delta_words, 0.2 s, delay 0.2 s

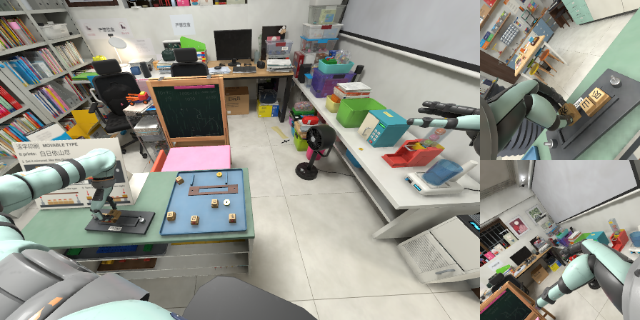R 358 170 292, -62 16 77, 78 3 63, 81, tips 13 -10 103, 18 89 104, 3 90 105. L -502 554 291, 2 100 1, 9 -1 100, 18, tips 13 -23 104, 18 -54 105, 3 -55 105. Base. Camera 639, -2 70 71, 100 3 0

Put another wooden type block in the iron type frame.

R right 0 L left 2 down 14 tipaway 0 close 15t501489497i500508498m501504499 B500500500
